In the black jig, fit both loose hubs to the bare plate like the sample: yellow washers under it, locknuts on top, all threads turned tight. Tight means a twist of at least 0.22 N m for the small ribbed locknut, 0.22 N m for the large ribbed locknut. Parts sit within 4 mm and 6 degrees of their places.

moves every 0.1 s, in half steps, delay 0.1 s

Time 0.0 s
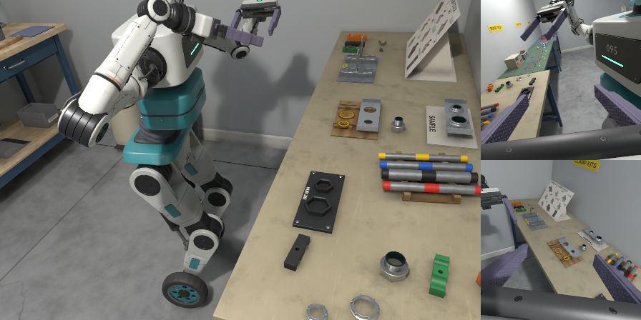C536 R497592510576545548555497416128e407602428 L498612579473529408405506530128e483654668

hold
B500500498
B500500491
B500500482
B500500472
R499500498 B500500464
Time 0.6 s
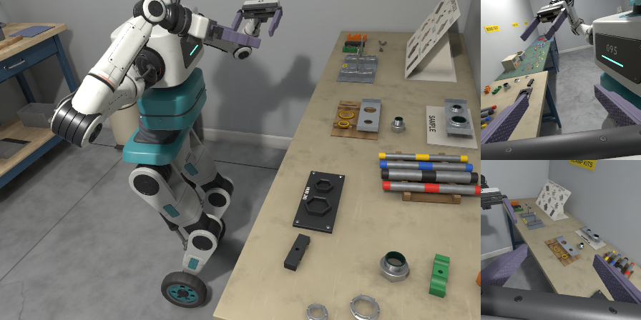C536 R494592506578545544550497414128e401602428 L499612574468529410407506535128e488654664

B500500456
L500500497 B500500449
B500500441
R499500498 B500500435
B500500430
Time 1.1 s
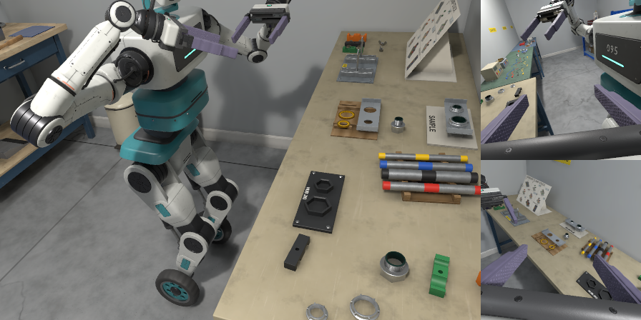C536 R480592491585545527532497405128e373603434 L499612557450529418416506553128e507654647

B500500426
B500500423
B500500421
B500500419
B500500418
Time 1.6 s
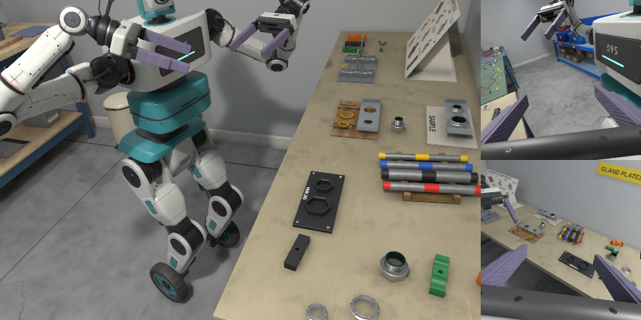C536 R455592476589545501503497400128e337603452 L493612533429529436435506576128e526654617

B500500419
L500500500500500500500 B500500421
B500500424
B500500428
B500500433
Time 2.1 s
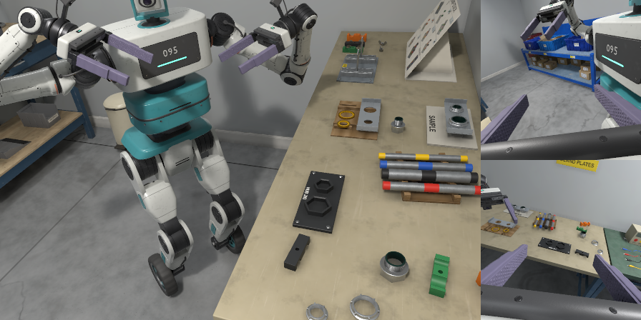C536 R427592468586545475473497404128e307603480 L479612512413529460460506592128e537654582

B500500438
B500500444
B500500452
L501500502 B500500460
R503500500 B500500468
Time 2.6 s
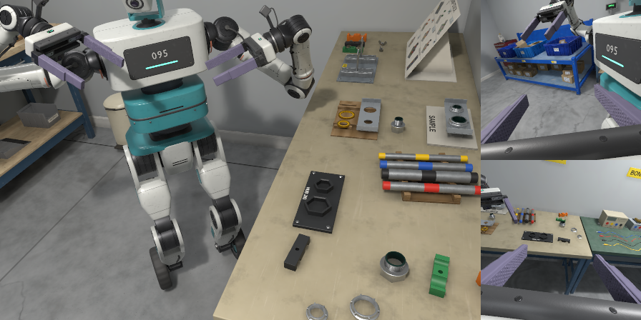C536 R407592468579545458455497411128e292603504 L467612500407529478479506598128e537654558

B500500476
B500500485
hold
B508500499
B521500500
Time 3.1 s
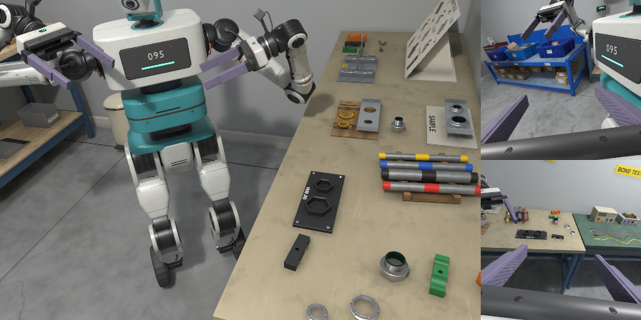C536 R403592468577545454450497413128e289603509 L464612498406529483484506599128e537654551

B535500500
B546500500
L502500499 B554500500
B559500500
B560500500
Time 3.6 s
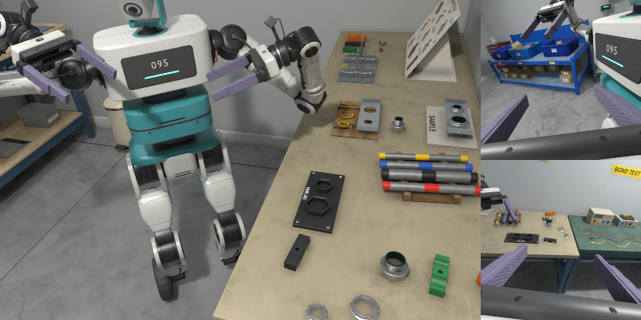C536 R411592444577545454450497413128e297603485 L472612473406529483484506598128e545654527

B556500500
L500500500 B548500500
B537500500
R500498503 B524500500
B510500500
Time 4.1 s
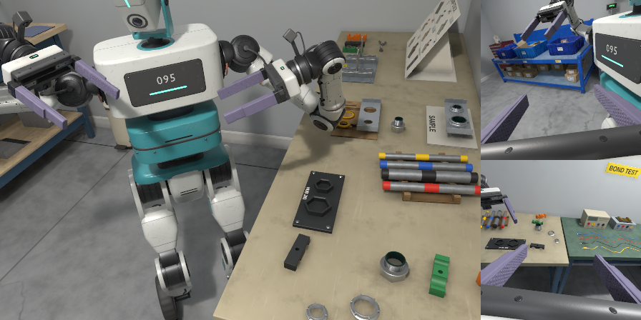C536 R419592420577545455450497413128e304602463 L480612450406529483484506599128e552654504

B501500504
B498500511
B499500521
B501500530
B501500539
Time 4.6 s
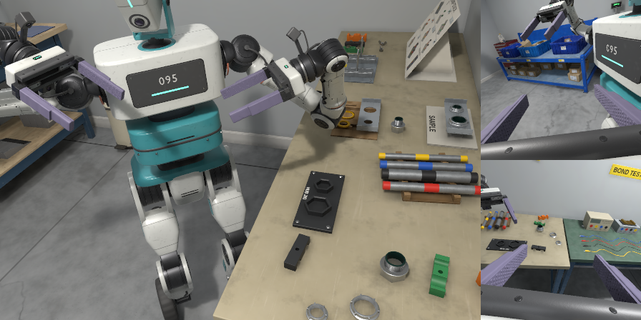C536 R424592420579545459455497411128e308602455 L484612453407529477478506597128e553654511

R503500500 L501500502 B501500546
B500500554
B500500560
B500500566
R500500500 B500500571
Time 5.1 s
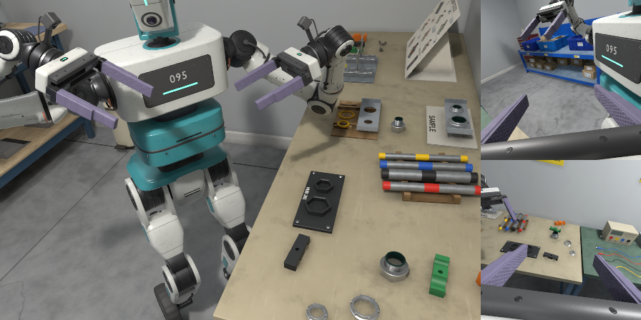C536 R445592421586545476475497403128e324602431 L496612466414529458458506591128e552654537

L501500502500498500500 B500500575
L501500502 B500500578
B500500580
B500500581
B500500581
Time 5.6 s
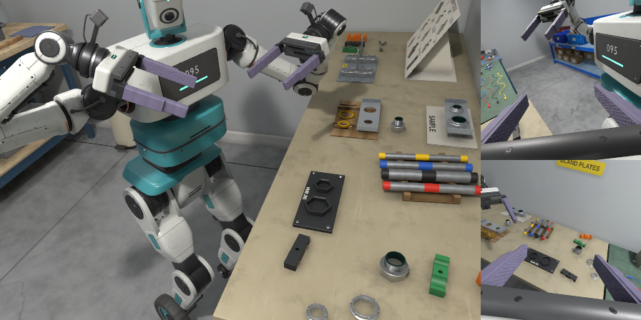C536 R473592429589545503505497400128e354602403 L509612487431529434433506574128e541654572

B500500580
B500500578
B500500574
B500500570
B500500565
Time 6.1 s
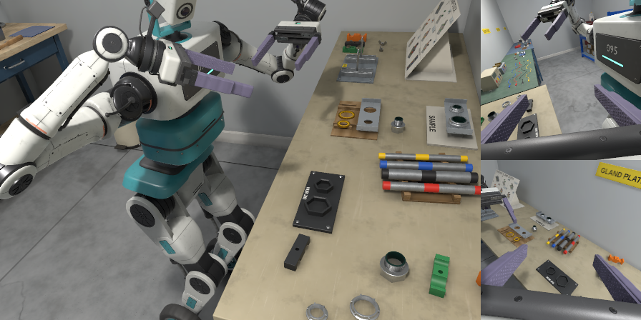C536 R497592445585545528533497406128e390602386 L515612511452529417414506551128e520654602

B500500560
B500500553
L499500498500502500500 B500500545
B500500537
R499500498 B500500529
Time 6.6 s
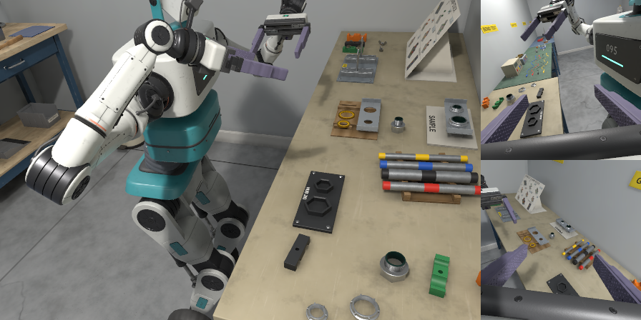C536 R510592459578545544550497414128e416602381 L514612527468529410406506535128e503654617

B500500520
L502500499 B500500511
R499500498 L500500497
hold
hold
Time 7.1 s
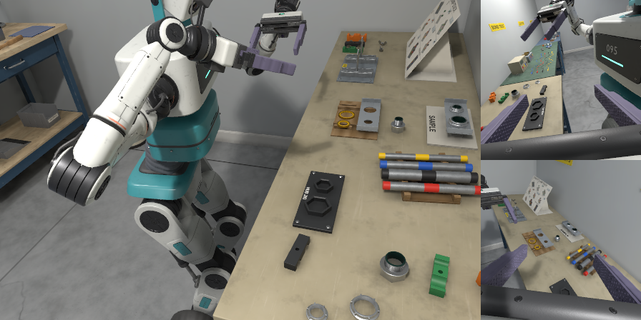C536 R512592462576545547554497416128e422602380 L514612530472529408405506531128e499654619

hold
R511516484500502503460
R524532466496502505460
R538550445495502509460
R547562433493504511500
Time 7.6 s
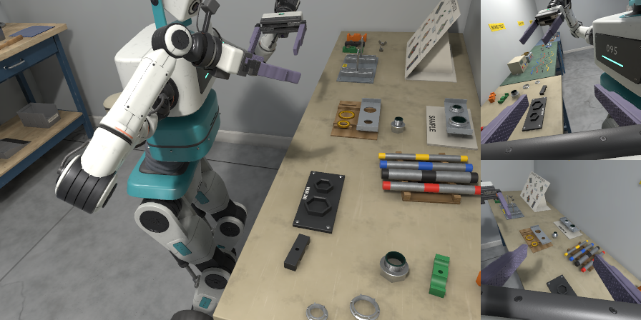C536 R516598455575549545553497415109e426610379 L514612530472529408405506531128e499654619

R550570428493506511460
R549570426491508512472
R550570424493508513500
R550570424493506513500
R551570425493506513500
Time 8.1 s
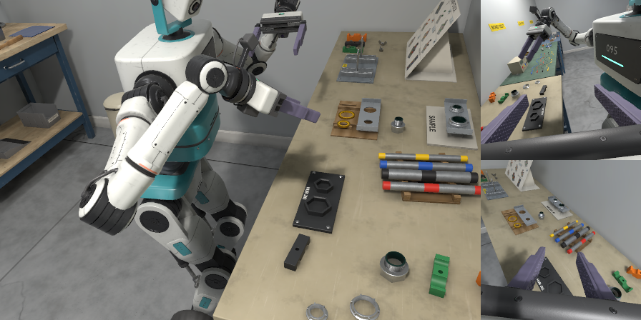C536 R530617435570560539549498413060e429621380 L514612530472529408405506531128e499654619

R550568428491506512500
R542560437493506511500e484440495
R536550445496506508500e470386500
R534546443496506508500e479360509
R542554437495506509500e514378515
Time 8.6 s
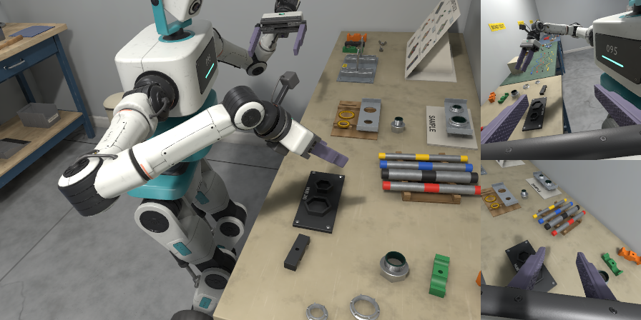C536 R541633417565568532545499411060e424600380 L514612530472529408405506531128e499654619

R551564432494506512500
R554566426494506512500
R551566425494506512500
R549566426494506512500
R550566428496506511500
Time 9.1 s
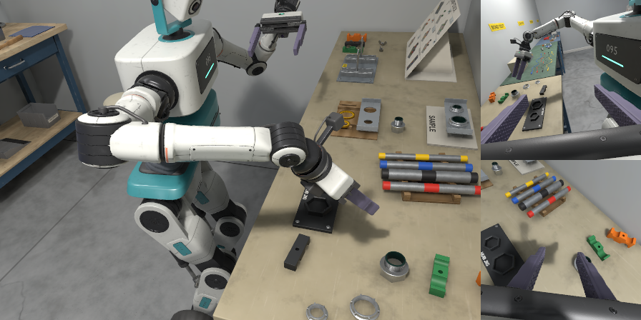C536 R554652398558578526542499409060e442585383 L514612530472529408405506531128e499654619

R550568428496506511500
R547566433496506511500
R538558461
R526546488498504501500
R513524497
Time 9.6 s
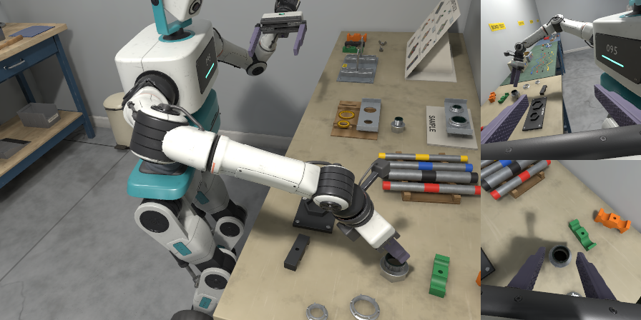C536 R565669385552582522538501408060e460589386 L514612530472529408405506531128e499654619

R506506501
hold
hold
hold
R500502500
R504514502
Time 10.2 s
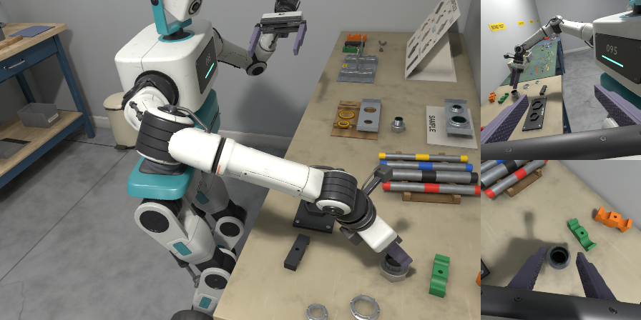C536 R566670385553582521537500407060e461590387 L514612530472529408405506531128e499654619

R509528505
R513536507
R515536506e529506511
R512532506e526504510
R511524504498500501500e518510507
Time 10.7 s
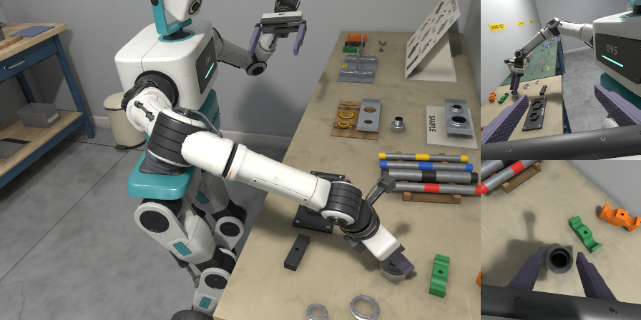C536 R569678386553582521538500407060e467592389 L514612530472529408405506531128e499654619

R505514504e510508503
hold
hold
R500500500500500500460
R499502498500500500460
R500500500500500500460
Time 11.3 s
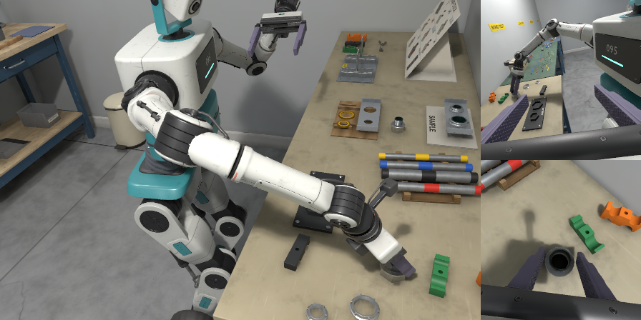C536 R570680387552583521538500407060e468593389 L514612530472529408405506531128e499654619

R500500500
R500500500500500500460
R500500500500500500460
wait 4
R500480500
R500454500
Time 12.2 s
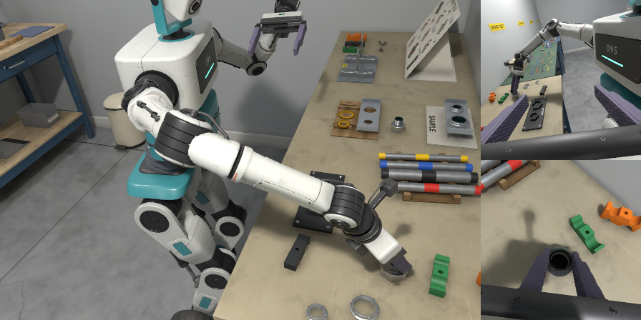C536 R570680387552583521538500407040e468592389 L514612530472529408405506531128e499654619

R498424504500498500500
R493410513500496500500
R477422536500488500500
R461446563502480499500
R450472579502476499500
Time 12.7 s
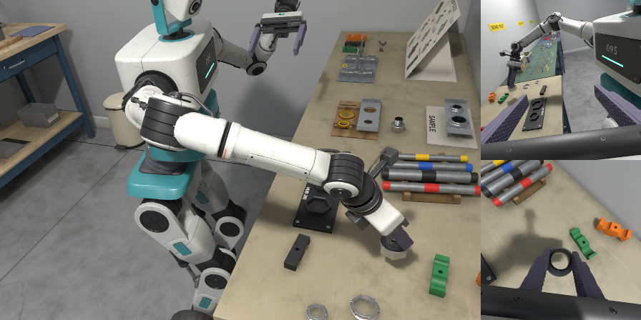C536 R566661392551583524543500410040e460583389 L514612530472529408405506531128e499654619

R445490588500474500500
R444498591500472500500
R441500591501472502500
R441500591501472502500
R443500590501472502500
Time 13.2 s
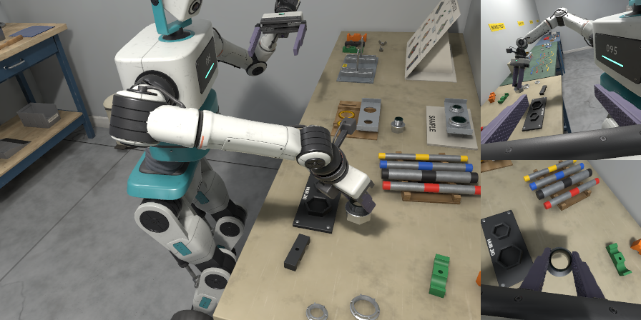C536 R551659416544583536564499423040e450580387 L514612530472529408405506531128e499654619

R443498590500472500500
R443504587500472500500
R453530570501478502500
R467556549503484500500
R483564523
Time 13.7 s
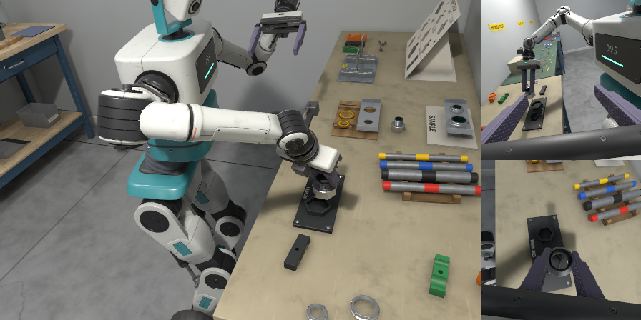C536 R537663438534583545580500440040e448581386 L514612530472529408405506531128e499654619

R495552506500498500500
R498528501
hold
hold
hold
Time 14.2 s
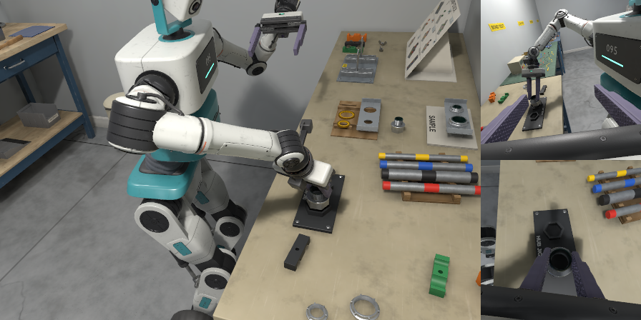C536 R536672440533583546581500442040e451582386 L514612530472529408405506531128e499654619

R501500502
R502504503
R501510502
R500518500
R500520500
R500520500
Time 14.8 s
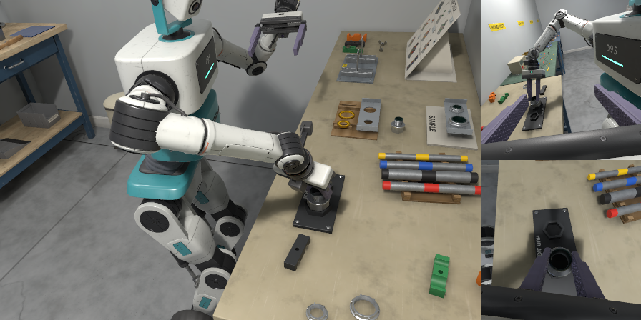C536 R536675441533583546581500442040e453584386 L514612530472529408405506531128e499654619

R500510500
hold
hold
R500500500500500500515
hold
hold
